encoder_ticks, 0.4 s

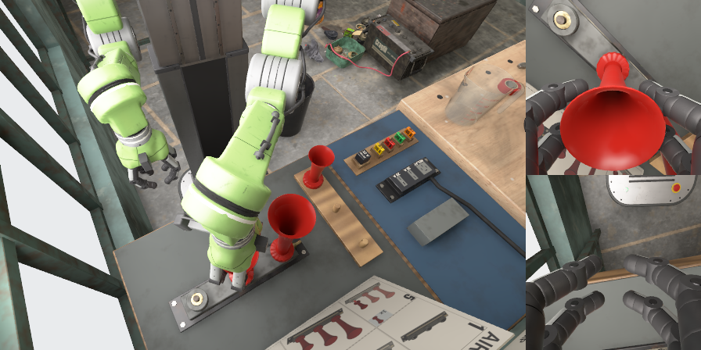R joints 0 -45 35 127 108 161 18, 260 -198 121, 0 0 -100, 0 100 0, 17, tips 18 -17 146, 18 17 146, -18 16 146, -18 -16 146. L joints -34 30 17 69 111 158 107, 515 -90 174, 0 1 -100, -79 61 0, 42, tips 19 29 146, 18 -29 146, -18 -29 146, -18 28 146. Torso joints 833. Base. Camera 658 -114 715, -46 20 -86, 36 93 3
2045,1542,2450,3488,3278,3885,2258,17,18,-17,146,18,17,146,-18,16,146,-18,-16,146,1665,2387,2245,2837,3307,3849,3265,42,19,29,146,18,-29,146,-18,-29,146,-18,28,146,833,0,0,2048

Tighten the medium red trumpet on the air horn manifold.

2046,1541,2450,3488,3278,3885,2258,17,18,-16,147,18,17,146,-18,16,146,-18,-16,146,1666,2433,2140,2912,3258,3902,3760,24,19,18,146,18,-18,146,-18,-18,146,-18,17,146,833,0,0,2048
